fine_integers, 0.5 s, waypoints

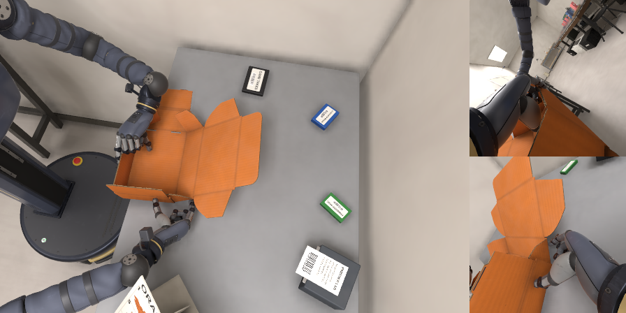R 567 -69 849, -36 85 -39, 92 24 -32, 58, tips 14 -3 125, 15 96 125, 6 43 74, -10 40 66, -21 39 60. L 406 56 840, 11 -59 -80, 44 75 -49, 65, tips 7 9 122, 15 -99 125, 6 -43 74, -10 -40 67, -21 -39 60. Base. Camera 762 -294 1732, -5 41 -91, 98 18 2
56688,-6903,84854,-13936,-14540,-5281,5751,1378,-276,12467,1484,9615,12521,629,4335,7447,-964,4015,6630,-2149,3942,5992,40608,5608,84001,5812,27100,-8446,6478,723,869,12211,1540,-9900,12501,594,-4318,7413,-977,-3973,6651,-2146,-3916,5980,0,0,0

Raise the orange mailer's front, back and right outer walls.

55154,-6070,85740,-12819,-16104,-6124,5728,1582,-278,12499,1494,9663,12500,600,4345,7463,-971,4023,6589,-2140,3952,5995,40476,5531,83415,5666,27251,-8715,6291,1519,703,12336,1467,-9570,12615,592,-4319,7424,-977,-3957,6619,-2089,-3840,5911,-1,-1,7
